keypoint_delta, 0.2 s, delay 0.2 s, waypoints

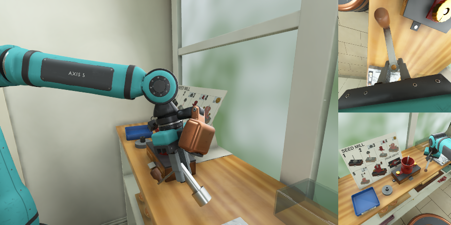R 29 250 400, 22 96 -17, 60 0 80, 22. Camera 334, -1 22 98, 100 3 0

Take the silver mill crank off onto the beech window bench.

R500514500507499509493499491
